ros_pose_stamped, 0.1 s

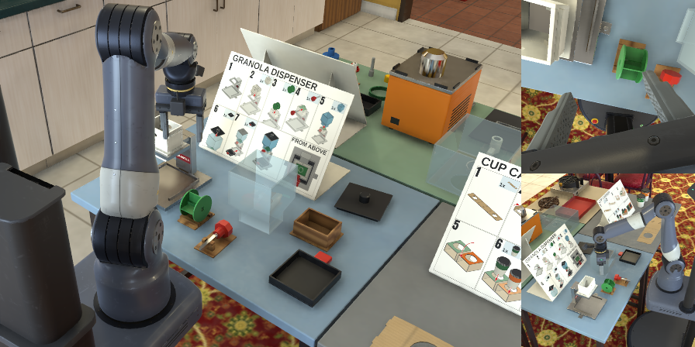R 433 148 223, 1 0 -100, 40 -91 0, 72. Base. Camera -583 -626 991, 72 39 -57, 50 -86 4
pose: {position: {x: 0.4327, y: 0.1479, z: 0.2225}, orientation: {x: 0.979, y: 0.206, z: 0.002, w: 0.002}}
gripper: {position: 0.0719}
base: {forward: 0.0000, left: 0.0000, turn_left: 0.000}

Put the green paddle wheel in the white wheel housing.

pose: {position: {x: 0.4223, y: 0.1272, z: 0.1971}, orientation: {x: 0.995, y: 0.103, z: 0.002, w: 0.002}}
base: {forward: 0.0001, left: 0.0002, turn_left: 0.000}
